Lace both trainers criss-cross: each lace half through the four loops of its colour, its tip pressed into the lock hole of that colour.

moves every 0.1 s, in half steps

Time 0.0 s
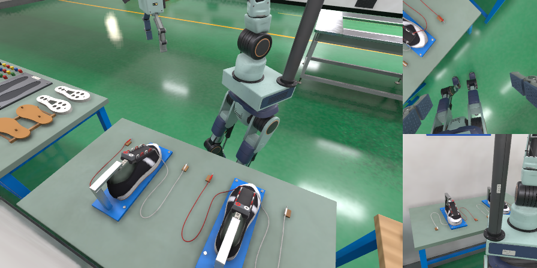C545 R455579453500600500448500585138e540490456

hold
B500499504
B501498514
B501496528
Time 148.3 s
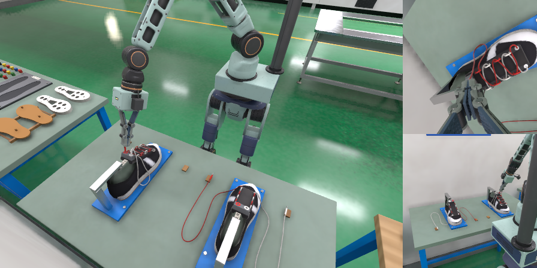C545 R434628366479589459562544564000e493510441

R493540483
R494534485
R496528488
R498522490
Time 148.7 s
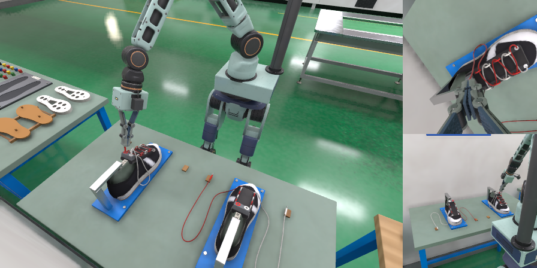C545 R434628366479589460563544564000e494509441

hold
hold
R499522488
hold
R499522488
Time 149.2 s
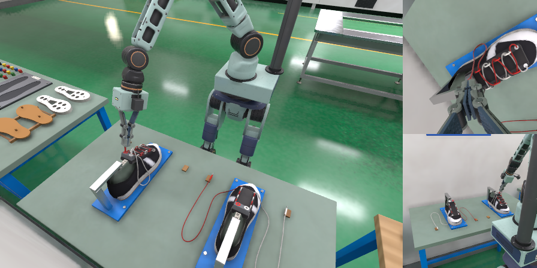C545 R435629365479589460563544564000e494509441

R499516491
hold
hold
hold
R501506497
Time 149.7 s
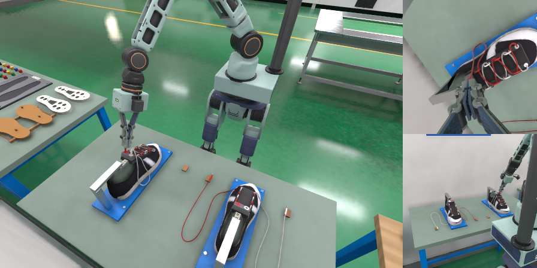C545 R435629365479589460563544565000e494509441

R501496502
R505486507
R510480508500496500500
R528474502508480504500
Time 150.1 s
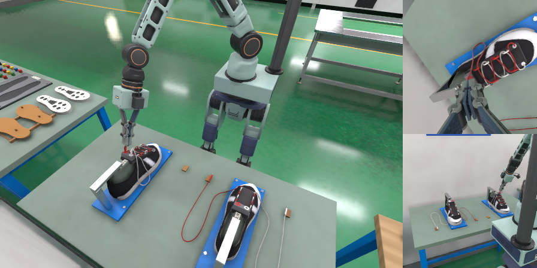C545 R436626366480589460562543565000e496507443

R550472495517464510500
R576478486519454514500
R595488483521450512500
R610500480520450511500
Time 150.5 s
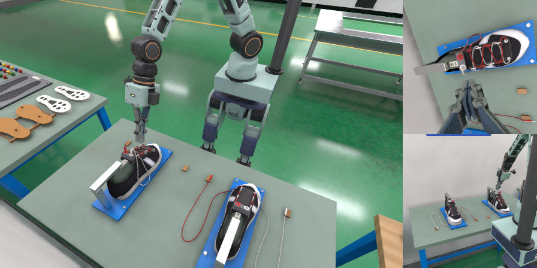C545 R448622364483592465538539584000e505502441

R625512477520450508500
R629518479519450506500e534490479
R627524480519448506500e527496476
R614538482519444506500e513506466
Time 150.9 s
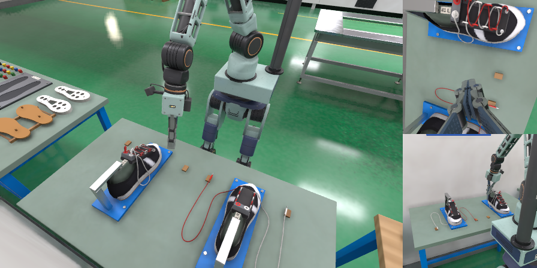C545 R478625359488596475496525597000e514499436

R601552484521440505512
R579566487518438502500
R564576490517438500500
R552582491516436499500
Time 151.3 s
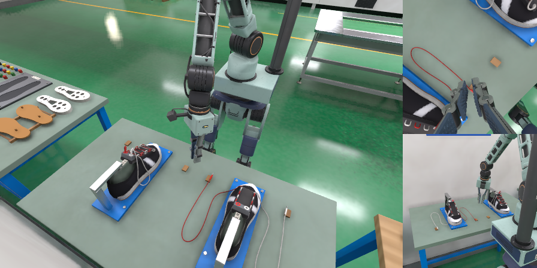C545 R497639356495599485451510586012e511505424

R546584493516438499500
R540584494514440500500
R538580495514442500500
R529562497512456499500e478552457
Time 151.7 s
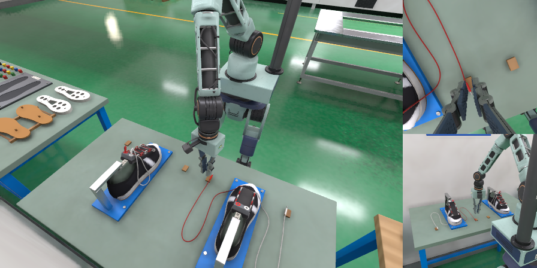C545 R506657355500600497417501555012e504518411

R518538497507472500500
R507518500502486499500
R503504501
hold
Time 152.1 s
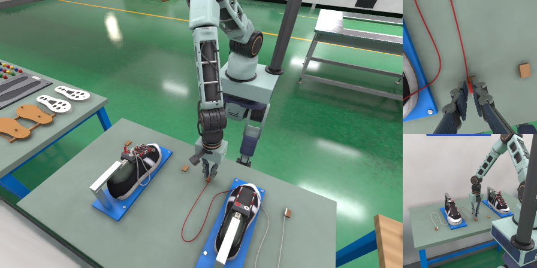C545 R509663354500600500410500544012e502523407

hold
R500500500500500500504
R501504497500502500500
R499508496
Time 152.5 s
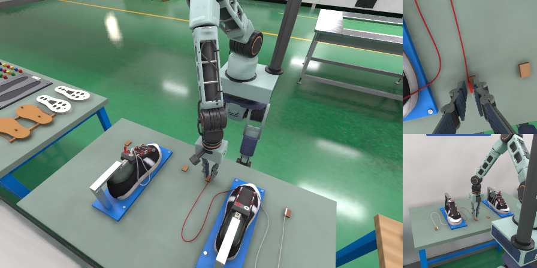C545 R509663354500600500410500544016e502523407

R499510496500504500500
R499510496
R501510497500504500500
R501510497
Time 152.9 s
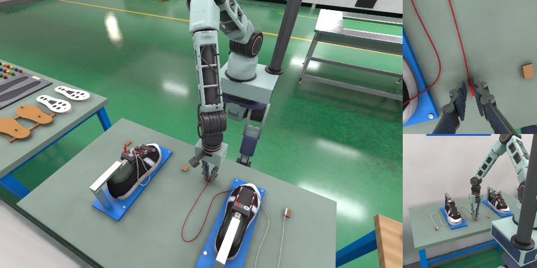C545 R509665354500600500412500547016e502525405

R501510497
R499510498
R500510500
R500510500
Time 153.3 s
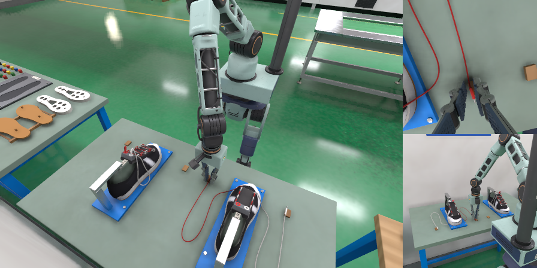C545 R509667353500600500412500547016e502526404

R500510500
R500500500
hold
hold
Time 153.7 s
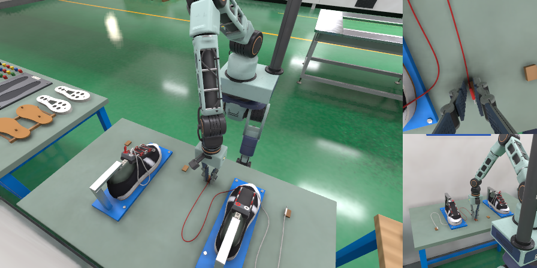C545 R509667353500600500412500547016e503526404

hold
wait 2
R500502500
R500504500500500500484
hold
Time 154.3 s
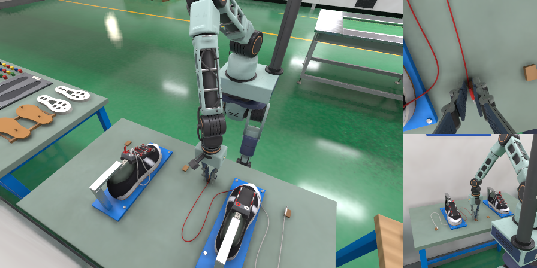C545 R508667353500600500412500547010e503526404

hold
hold
hold
hold
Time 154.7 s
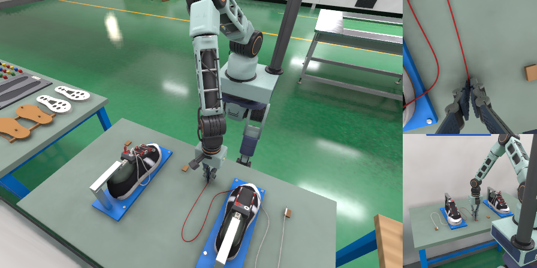C545 R509668353500600500412500547005e503526404

hold
hold
R502480499
R502460499498504501500
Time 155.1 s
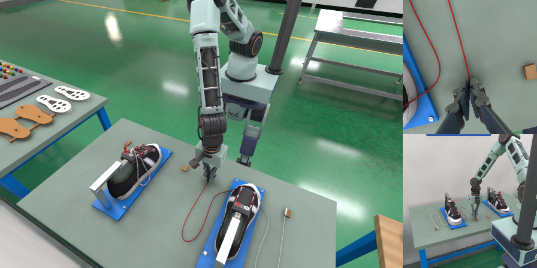C545 R509665353500600500412500547004e503525405

R509450499495522503500
R519454499491540504500
R525464497486552505500
R527472496485558506500
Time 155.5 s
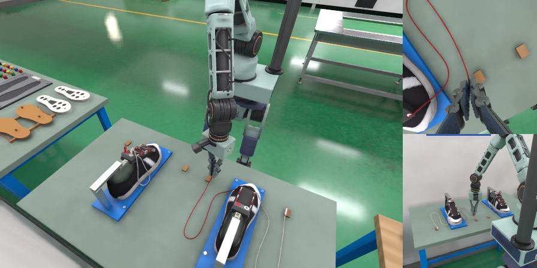C545 R513656353495600491431503573004e512515408

R528476495485558506500
R528478495486558507500
R528478498486560507500
R528478498484560509500
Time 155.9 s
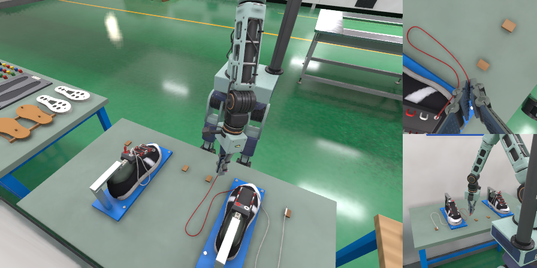C545 R519651352486598484464510593004e533508408

R528478498483560507500e600484504
R528478495483560507500e595492507
R527478493483560507500
R530478491483560507500
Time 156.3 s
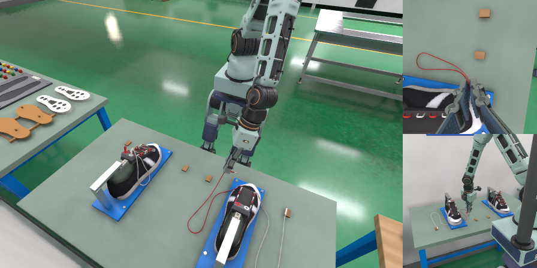C545 R526646351472594480513524596004e554506410

R534482486483560507500
R537486479481558508500
R539490468481552508500
R539496461481546508500e588538493
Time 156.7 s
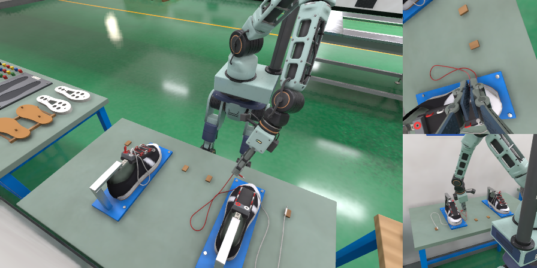C545 R534643345460590482549538579004e573510410

R530502462485532506500e576540494
R522504468488516504500e555532496
R512502482494508502500e530518498
hold
